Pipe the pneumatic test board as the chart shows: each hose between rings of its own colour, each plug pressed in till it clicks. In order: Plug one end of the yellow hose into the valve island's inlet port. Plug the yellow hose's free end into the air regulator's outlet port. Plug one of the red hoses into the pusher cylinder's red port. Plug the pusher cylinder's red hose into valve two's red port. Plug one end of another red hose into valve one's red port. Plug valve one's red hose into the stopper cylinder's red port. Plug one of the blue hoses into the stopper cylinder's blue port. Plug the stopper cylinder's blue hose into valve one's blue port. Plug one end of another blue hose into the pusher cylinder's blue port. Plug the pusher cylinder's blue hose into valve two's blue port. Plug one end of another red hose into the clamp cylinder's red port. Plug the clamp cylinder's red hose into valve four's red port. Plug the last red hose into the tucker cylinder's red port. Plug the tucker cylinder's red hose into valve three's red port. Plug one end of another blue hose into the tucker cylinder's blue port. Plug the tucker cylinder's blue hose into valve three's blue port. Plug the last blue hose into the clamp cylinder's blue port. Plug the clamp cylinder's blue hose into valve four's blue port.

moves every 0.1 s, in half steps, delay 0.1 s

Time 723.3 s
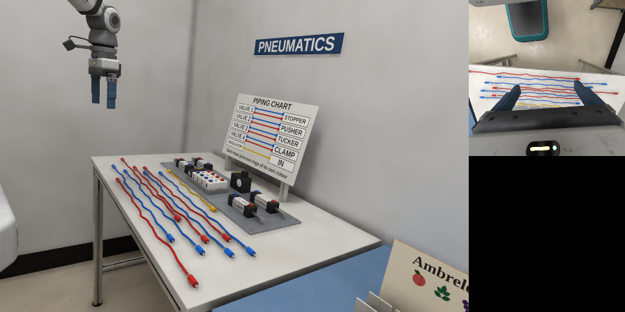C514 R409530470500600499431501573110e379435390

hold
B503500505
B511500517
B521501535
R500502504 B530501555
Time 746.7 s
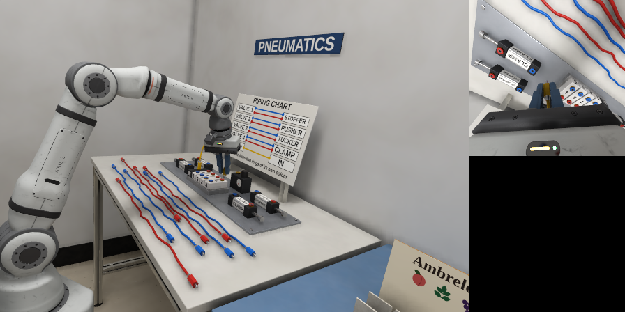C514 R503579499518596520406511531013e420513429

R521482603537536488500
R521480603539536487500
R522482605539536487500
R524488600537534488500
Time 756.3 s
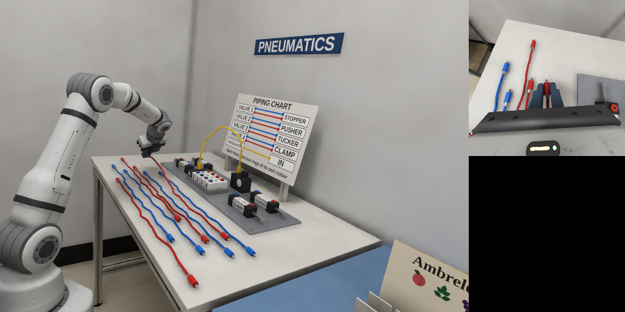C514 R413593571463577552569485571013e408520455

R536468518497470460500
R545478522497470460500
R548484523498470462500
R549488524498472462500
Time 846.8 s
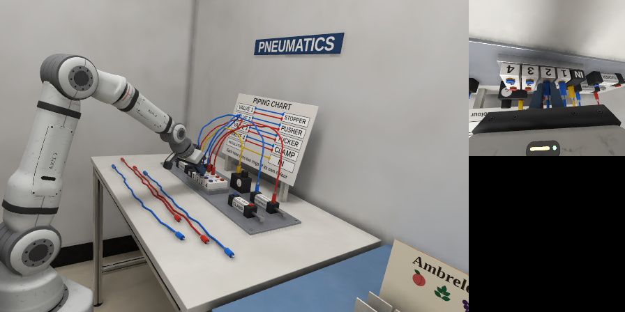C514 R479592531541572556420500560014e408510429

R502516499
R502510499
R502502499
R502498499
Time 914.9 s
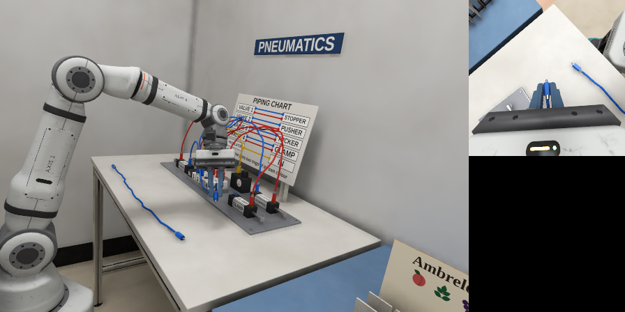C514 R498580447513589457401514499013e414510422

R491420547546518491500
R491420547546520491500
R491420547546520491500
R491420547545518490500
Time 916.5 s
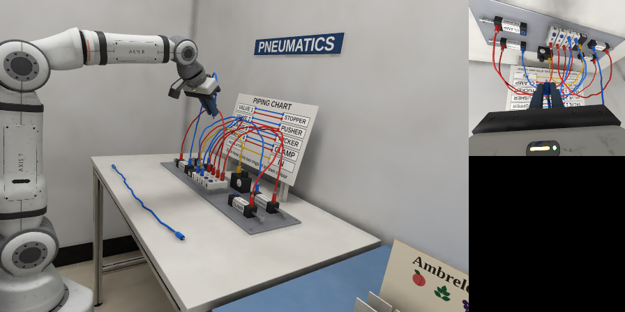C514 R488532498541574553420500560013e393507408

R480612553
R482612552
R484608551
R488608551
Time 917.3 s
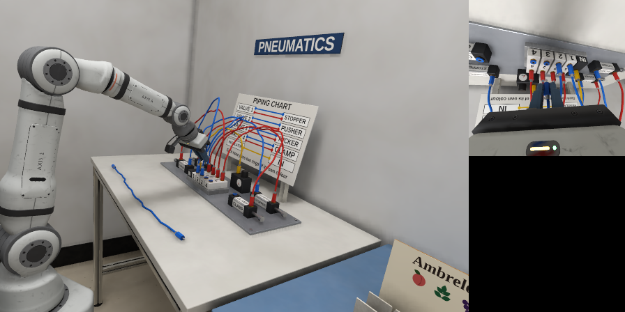C514 R483578520540574554420500560013e402508419

R509532511
R505514504
R503504501
hold
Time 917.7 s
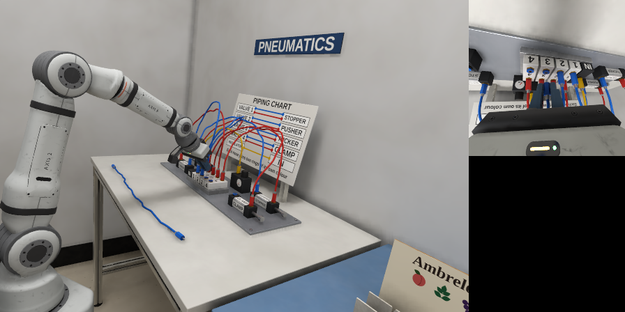C514 R485585523540574554420500560013e406509424

hold
R498508501
R499516503
R499518503
R500514500
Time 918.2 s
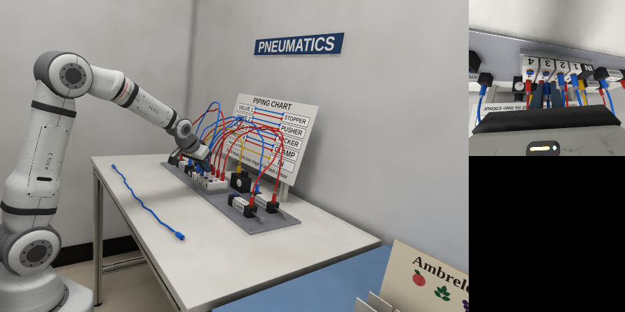C514 R485587524540574554420500560013e406509425

R500514500
R500516500
R500518500
R500526500
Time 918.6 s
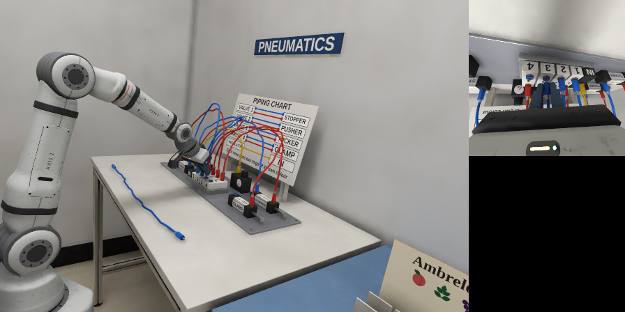C514 R485590524540574554420500560013e407509425

R500532500
R500536500
R501534502495500503500
R500524500
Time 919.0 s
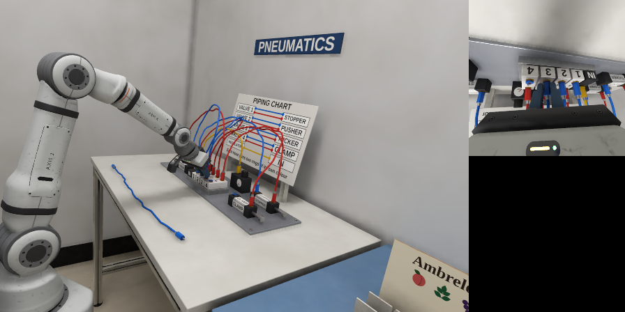C514 R485592524541572555420500560013e408509426

R500518500
R500510500
R500504500
R500498500
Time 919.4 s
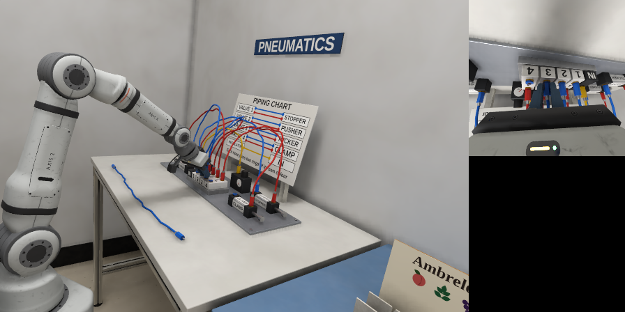C514 R485592524541573555420500560013e408509426

hold
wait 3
R500496500
hold
hold
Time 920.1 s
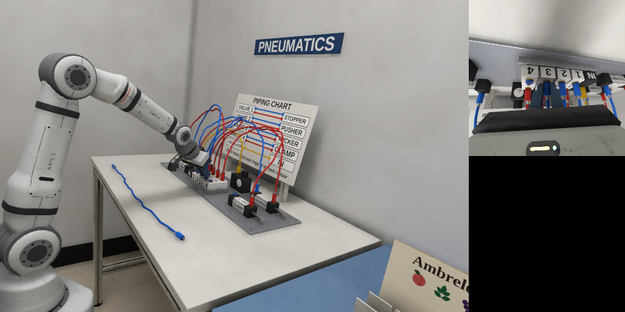C514 R485592524540574554420500560013e408510426

R500500500
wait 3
R500500500500500500510
R500500500500500500507
hold
hold
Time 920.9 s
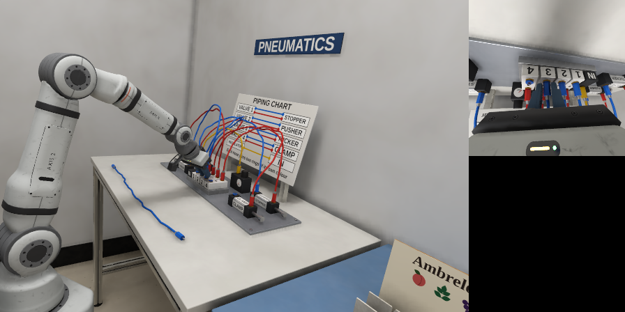C514 R485592524540574554420500560021e408510426

R496494493
R487482482
R476470468496498500500
R469464456486490499500
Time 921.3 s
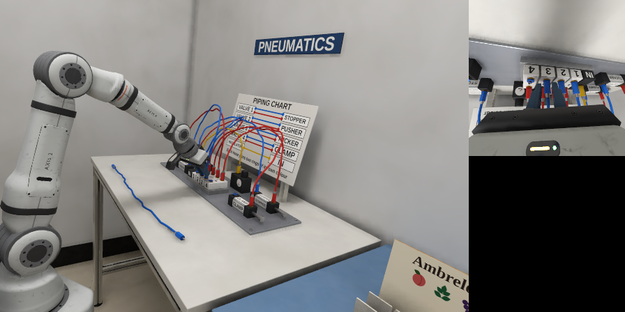C514 R483590521540574553420500560020e406509424

R467466448473484497500
R472478437464478498500
R482490430460474498500
R490496427457472498500
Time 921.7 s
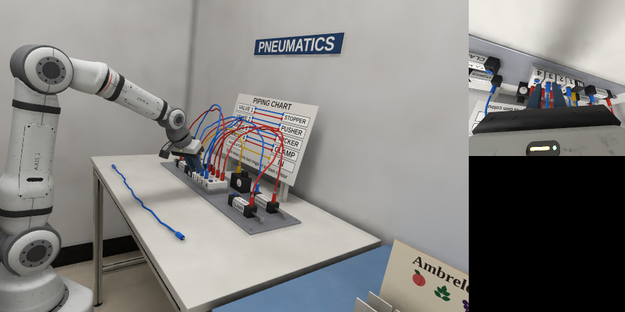C514 R477584511536582544414510550020e400507416

R491500426456472496500
R493502425456472496500
R493502425455472499500
R493502425455474499500
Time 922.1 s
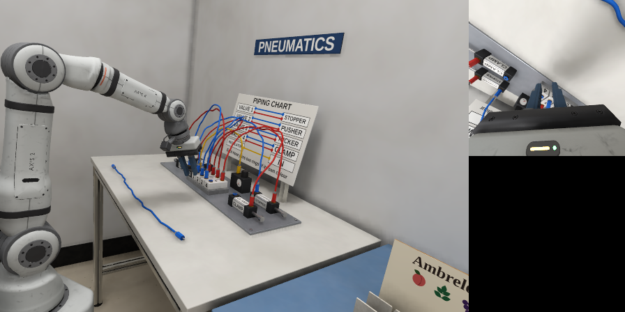C514 R474583495530592523406524525020e397507413

R495502424456474496500
R495502424456472496500
R493504425454472497500
R493504425454472497500
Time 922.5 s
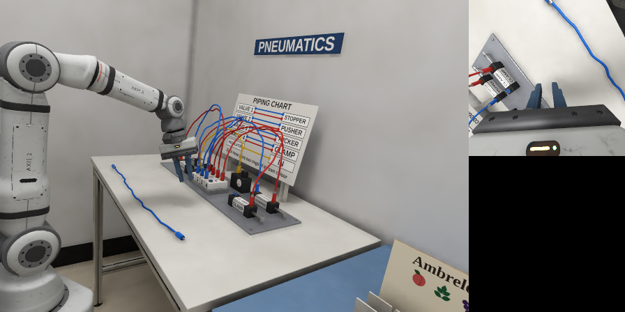C514 R473584479530595499405530497020e396507411

R495502424455472499500
R495500424457474498500
R493502425456474496500
R493502425456472496500
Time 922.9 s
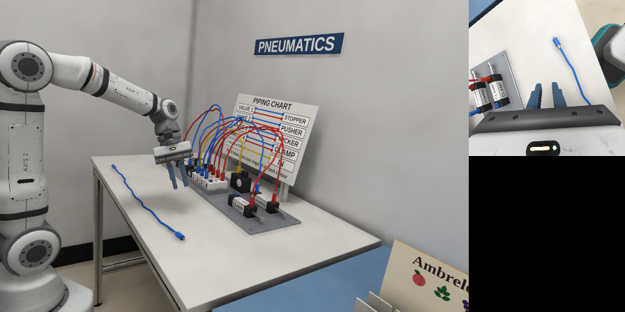C514 R471584462534591475408525469020e393507408

R494504427456472496500
R494508427457474498500
R496520438457474498500
R497538460461476497500
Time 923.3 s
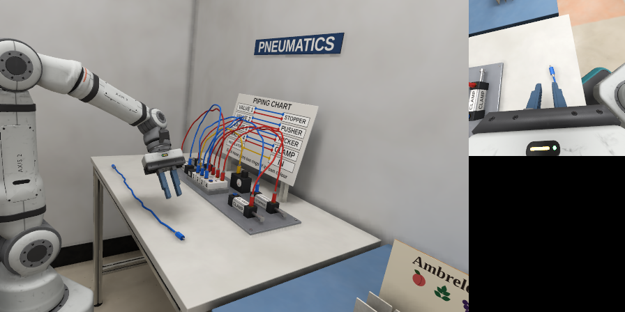C514 R469585444544576453420511442020e390507404

R499548482471482498500
R500544496486492499500
R500530500
R500514500
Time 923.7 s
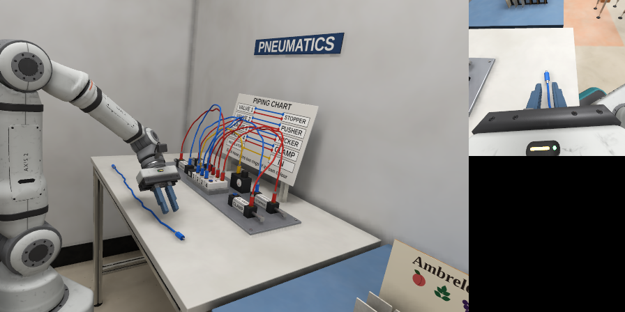C514 R469594441551567446427500432020e393507408

R500504500500500500500
R500500500
hold
R504502495
R514508485
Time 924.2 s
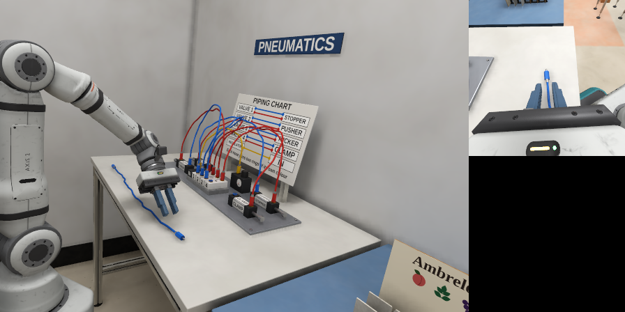C514 R469595441551567445427500432020e393507409

R525514476500498500500
R534522466
R534526464500498500500
R526530473500498500500
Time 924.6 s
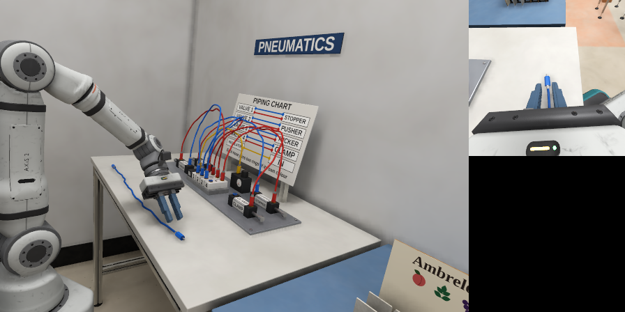C514 R474599436551567446427500432020e394507409

R516528484
R508524490
R506516494
hold
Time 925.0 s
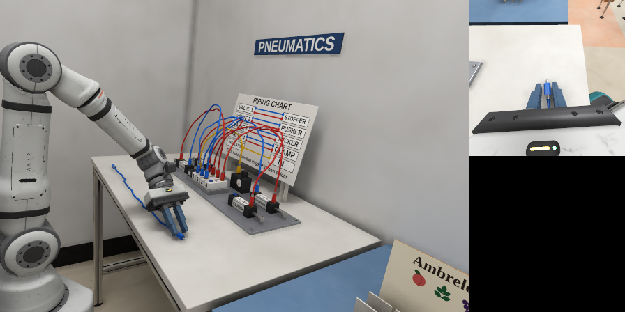C514 R478605431551567446428500431020e397507411

hold
R500500500
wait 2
R500500500500500500480
hold
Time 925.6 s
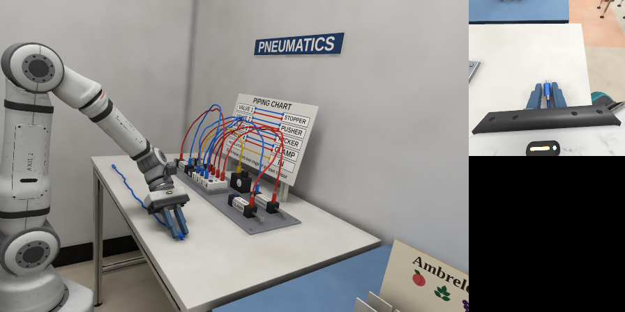C514 R478606431551567446428500431020e397507412

hold
hold
R500498500
R500478500503502501500
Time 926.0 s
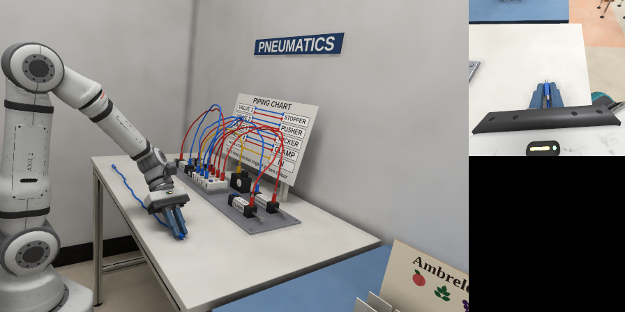C514 R478606431551567446428500431013e397507412

R500454500507504500500
R498436501520510502500
R499428503534520506500
R507432517544526507500
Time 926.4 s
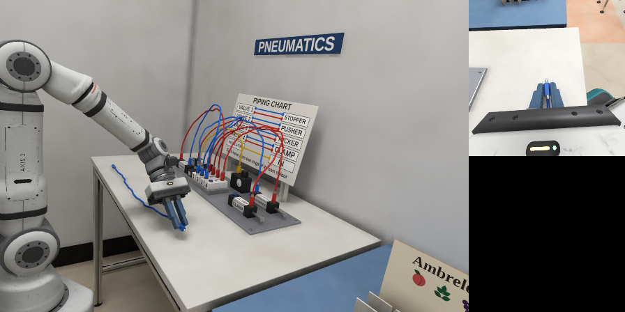C514 R478599431550570448426503433013e392507407

R519442535545526509500
R528460551544524507500
R533474560544526507500
R536484565544526507500
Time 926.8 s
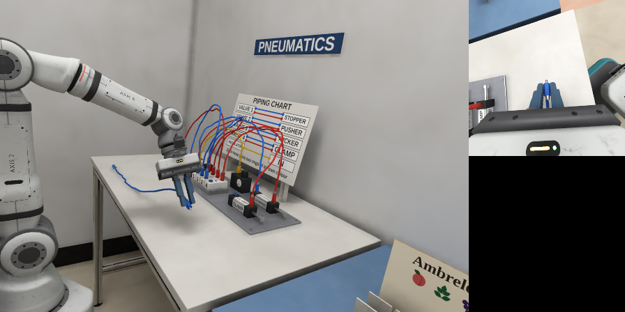C514 R482585438536587467413519454013e388507404

R538490568546524508500
R537494566546524508500
R537494566545526506500
R537492566545526506500
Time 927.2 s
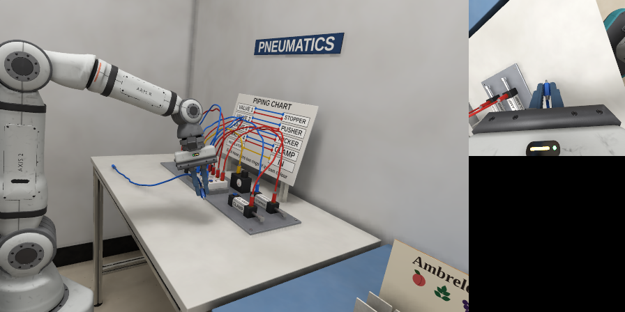C514 R489583450528595489406525476013e396507409

R537492566545526506500
R537492566546526508500
R535494568545524509500
R536492565544526507500
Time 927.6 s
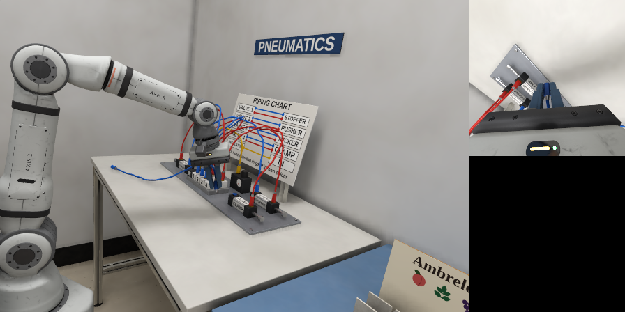C514 R498581467524595519403523507013e403507413

R537492566545526506500
R535496568546526508500
R534500566546524508500
R531514556540522504500
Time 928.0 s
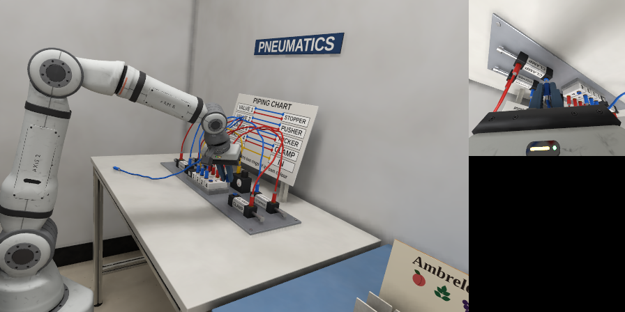C514 R505580479525587542405514529013e409508415

R525532546530518503500
R516538535517510502500
R509534523
R503518510
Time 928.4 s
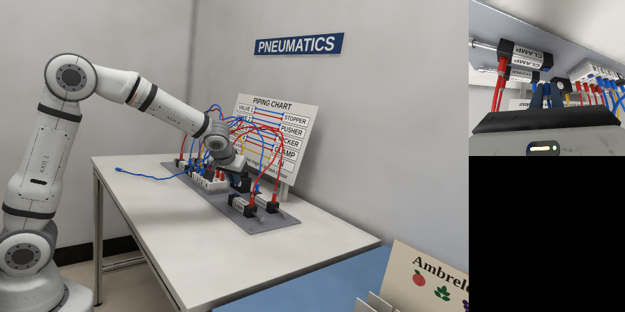C514 R512584491530575559411501545013e415510418

hold
R500502500
R500502500501500502500
hold
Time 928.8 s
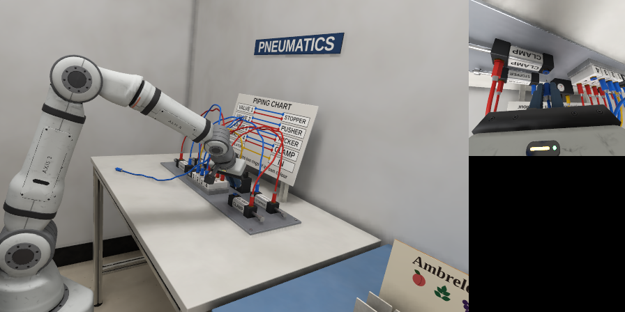C514 R513588493531574560411501545013e417510419

hold
hold
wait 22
R500508500
R500516500
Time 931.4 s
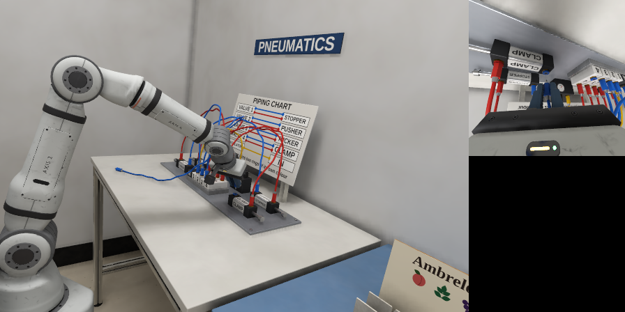C514 R513588493530574560411500545013e417510419

R500516500
R500512500
R500512500
R500516500
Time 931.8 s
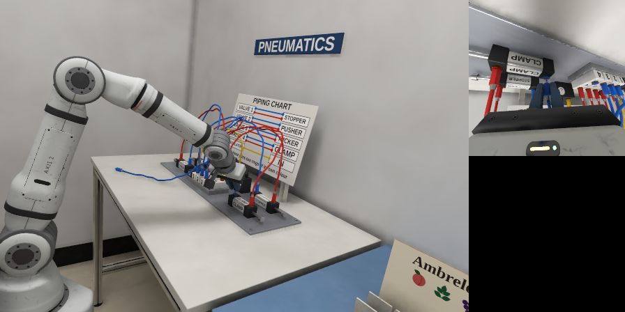C514 R513591493530574560411500545013e418511420

R500520500
R500526500
R500532500
R500536500497500502500
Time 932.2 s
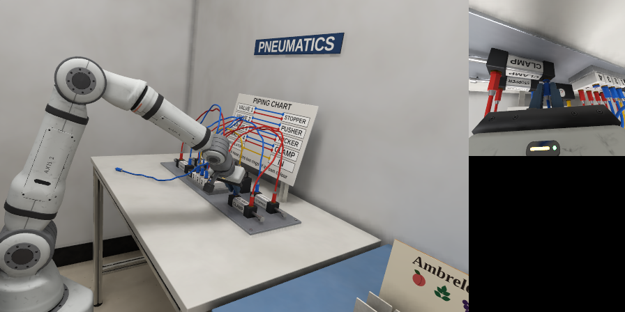C514 R512593493531573561411500545013e419511420

R501532502
R500524500
R500518500
R500510500
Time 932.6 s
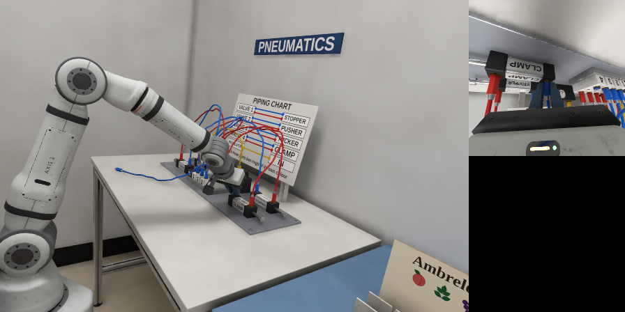C514 R513595493531572561411500545013e419511420

R500504500
R500498500
hold
hold
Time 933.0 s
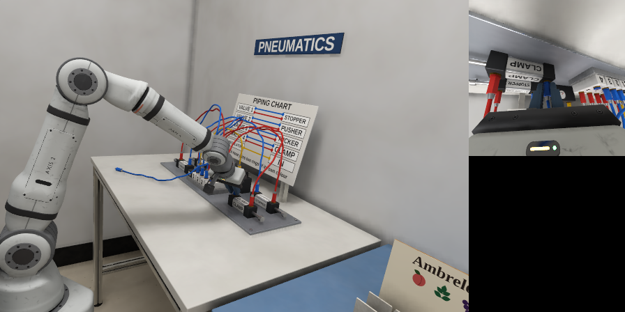C514 R513594493530574560411500545013e419511420

R500498500500500500510
R500498500500500500507
hold
hold
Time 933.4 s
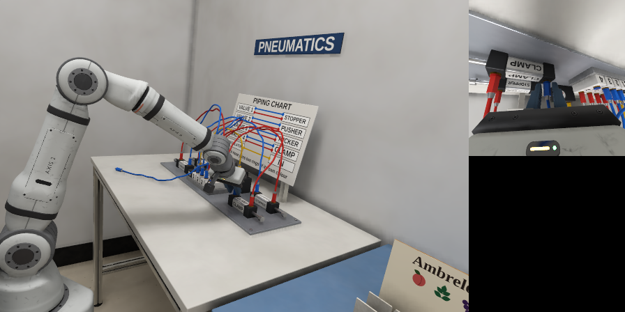C514 R513594493530574560411500545020e419511420

R499498498
R492488486
R483478468
R473470442498506508500
R458470425494512517500
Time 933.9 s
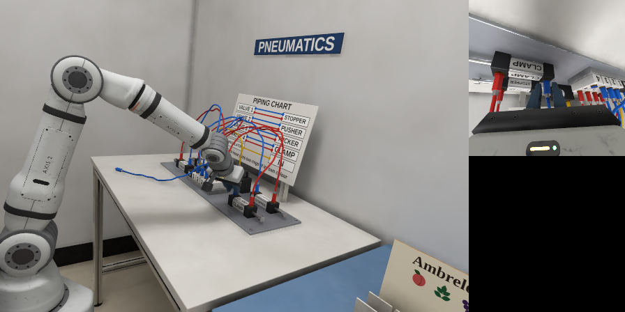C514 R511593491530574560411500545020e416510418

R434474427488518528500
R409480444485524534500
R392490482484528540500
R381498519484528540500
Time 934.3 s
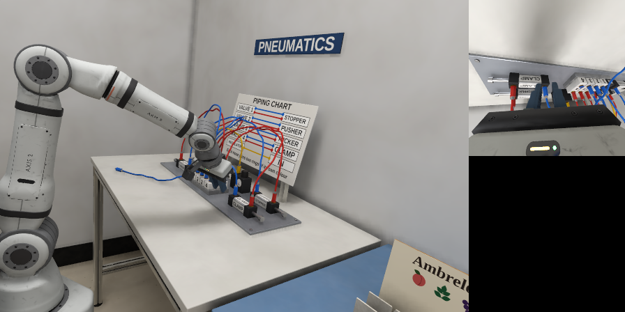C514 R497586475523583551419488557020e402507411

R380502541484528540500
R379500546485526541500
R378500549485526541500
R379502550485528541500
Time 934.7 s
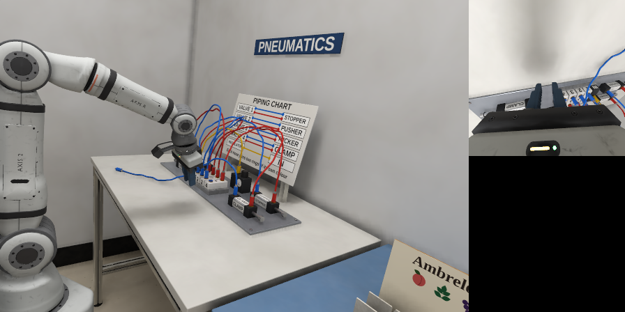C514 R472586482507592538439474574020e394507408

R380500557485528541500
R384500564485526541500
R388500570485526541500
R393500575485526541500
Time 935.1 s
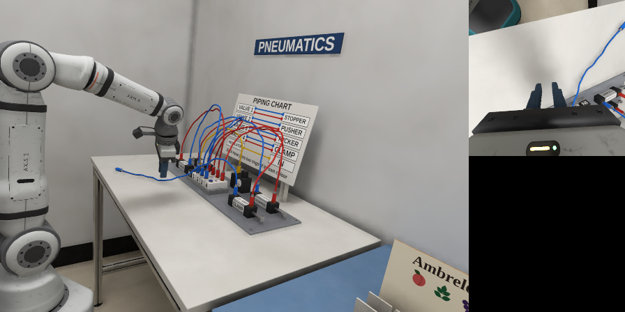C514 R447586494487595528464469588020e395507410

R401500584485528541500
R408500592488528542500
R413498597488528542500
R419498603487526540500
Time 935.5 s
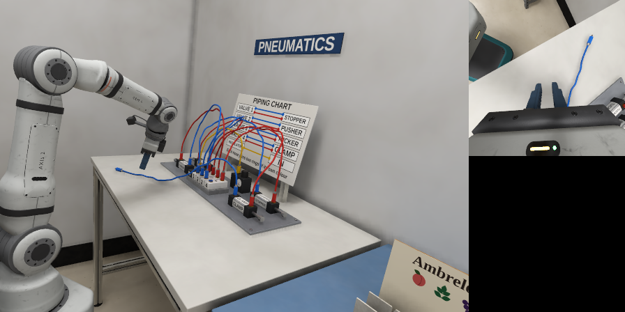C514 R426586512465591523493473596020e401508421

R427498608487526540500
R431500611485528541500
R432504610487528540500
R436512600487526538500
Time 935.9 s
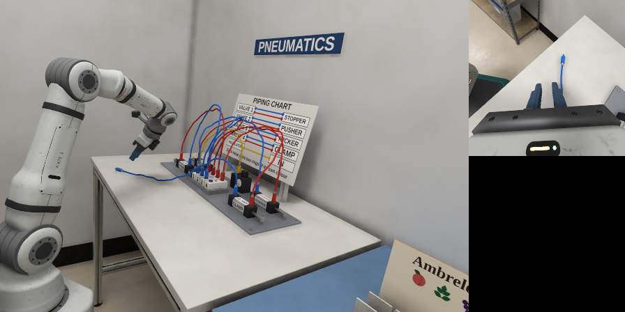C514 R412585532447582523516483597020e406513439

R458530567490522531500
R480548533493516523500
R494546513496510514500
R498536504
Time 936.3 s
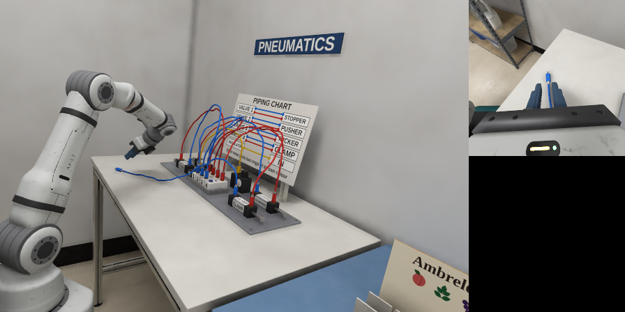C514 R402590549433569526535498594020e410519452

R500518500
R500506500
hold
hold
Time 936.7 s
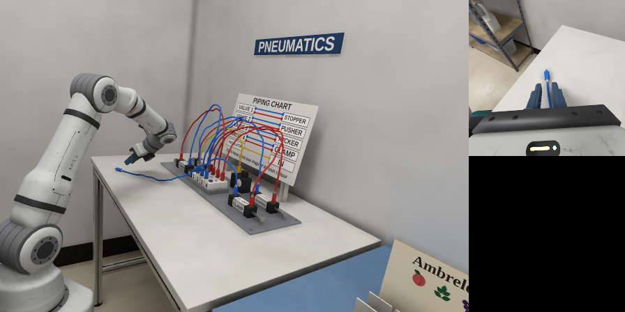C514 R401596550431567528538500593020e411520454

R485506506
R469512511500498500500
R456520516
R453524518502498499500
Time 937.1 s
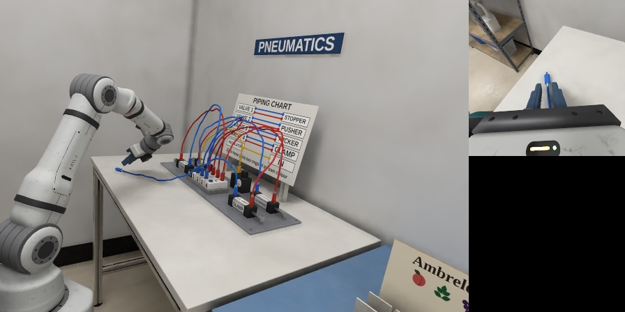C514 R398598551431567527537500593020e410520455

R461528516
R476530510
R486526504
R490518503
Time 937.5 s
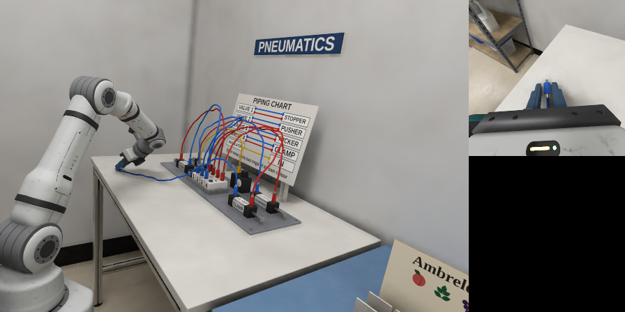C514 R390604555431567527536500593020e407522459

R496508500
R500504500
hold
hold
hold
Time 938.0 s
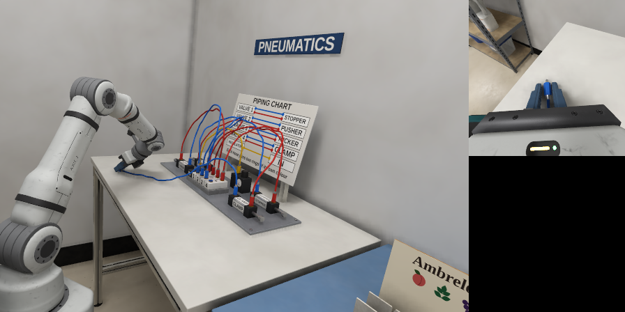C514 R389607555431567527536499593020e407523460

R500498500500500500480
hold
hold
hold
R500496500
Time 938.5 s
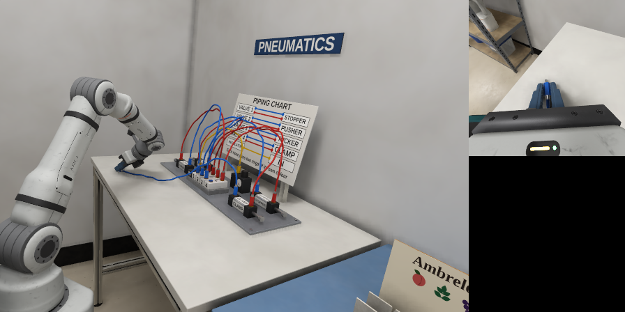C514 R389606555431567527536499593014e407523460

R503476498
R511452496499498494500
R530432487500492477500
R545422483501486462500
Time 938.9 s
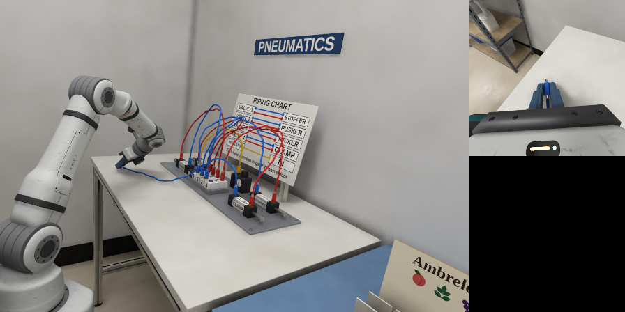C514 R390601555432568527536499593013e407521458

R554418477501482455500
R555420479501482451500
R555418479501482451500
R557416478501482451500
